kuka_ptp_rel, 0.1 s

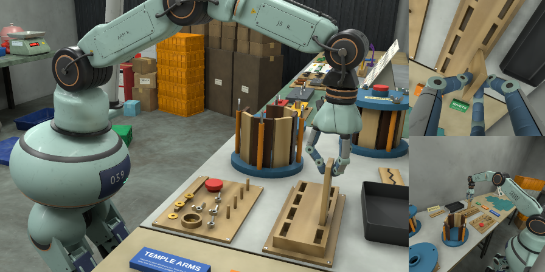R joints 5 49 53 1 71 -5, 639 -56 156, -1 0 -100, 100 1 -1, 5, tips 0 -15 145, 4 7 143, -6 6 143. Torso joints 271. Base. Camera 698 -905 516, -36 87 -33, 92 38 0

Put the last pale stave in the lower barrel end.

PTP_REL {A1 0.00, A2 -0.19, A3 -0.20, A4 0.00, A5 0.39, A6 0.00}
GRIP(39.3)
